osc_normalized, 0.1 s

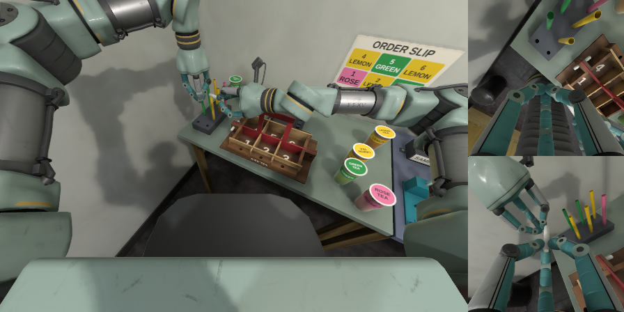R 528 34 217, 52 79 -34, 22 -50 -83, 7, tips 0 -11 146, 11 6 146, -10 5 146. L 568 114 202, 0 0 -100, 70 -71 0, 0, tips 0 7 147, 6 -4 147, -7 -4 147. Base. Head 0 54. Camera 100 -1 512, 58 0 -81, 0 -100 0

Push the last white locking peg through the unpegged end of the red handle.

[-0.004, 0.002, 0.001, 0.000, 0.000, 0.000, 1.00, 0.000, 0.000, 0.000, 0.000, 0.000, 0.000, 0.000, 0.000, 0.000, -0.003, 0.002, 0.004, 0.000, 0.000, 0.000, 1.00, 0.000, 0.000, 0.000, 0.000, 0.000, 0.000, 0.000, 0.000, 0.000, 0.006, 0.091, -0.088, 0.000, 0.000]
